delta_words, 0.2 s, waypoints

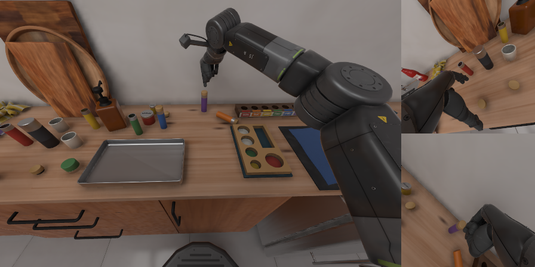R 23 249 545, 0 100 -1, -21 1 98, 0, tips 21 44 80, 17 48 125, 6 44 74, -10 40 66, -22 39 60. L -650 301 201, 1 100 -1, 25 -1 -97, 96, tips 15 12 123, 24 -105 124, 6 -106 125, -10 -40 67, -21 -39 60. Base. Head 0 37. Camera 410, 0 71 71, 100 0 0

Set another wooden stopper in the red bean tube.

R right 0t500500500i500500500m500499500r499500500l500500500 L down 2t500497501i500506501m500503500r500501501l500500500 B500500500
